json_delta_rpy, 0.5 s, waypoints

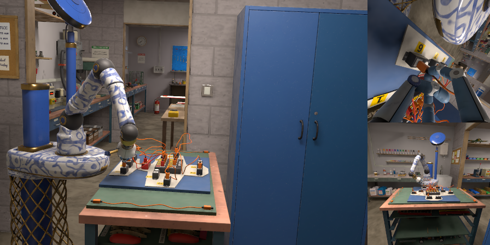R 347 25 102, -43 61 -66, -20 66 73, 13, tips 0 28 99, 8 3 141, -7 3 140. Base. Camera 1186 -1442 555, -34 93 -15, 93 35 4

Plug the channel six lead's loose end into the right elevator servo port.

{"arm": {"position": {"x": 0.5, "y": -0.8, "z": -7.2}, "rotation": {"roll": -0.1, "pitch": 0.1, "yaw": 0.0}, "grip": 0.00, "thumb": {"thumb_x": 0.0, "thumb_y": 0.1, "thumb_z": -0.2}, "index": {"index_x": -11.5, "index_y": -4.3, "index_z": -7.1}, "middle": {"middle_x": 10.9, "middle_y": -4.6, "middle_z": -6.7}}}
